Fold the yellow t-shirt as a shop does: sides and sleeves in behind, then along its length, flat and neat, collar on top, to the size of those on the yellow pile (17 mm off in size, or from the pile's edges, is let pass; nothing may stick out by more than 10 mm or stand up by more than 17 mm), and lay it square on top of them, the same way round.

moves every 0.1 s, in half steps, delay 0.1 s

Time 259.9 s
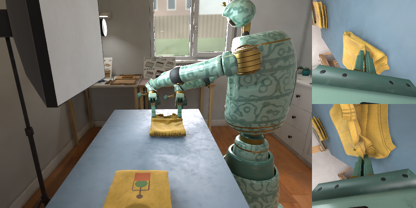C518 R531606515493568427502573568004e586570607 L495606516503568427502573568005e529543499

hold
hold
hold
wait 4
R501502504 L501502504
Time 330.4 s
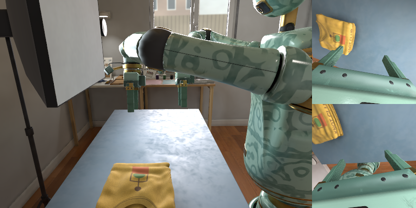C518 R525562434499597474502526597110e561499510 L480562419499597474502526597110e503506365

hold
hold
hold
hold
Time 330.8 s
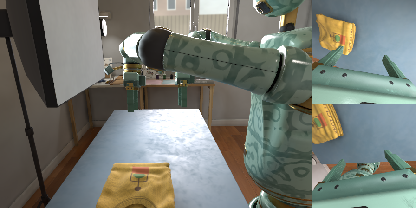C518 R525562434499597474502526597110e561499510 L480562419499597474502526597110e503506365

hold
hold
hold
hold
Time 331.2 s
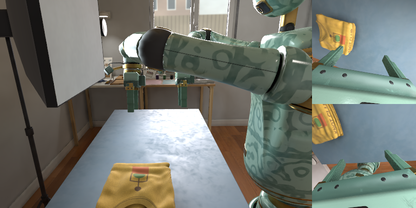C518 R525562434499597474502526597110e561499510 L480562419499597474502526597110e503506365

done
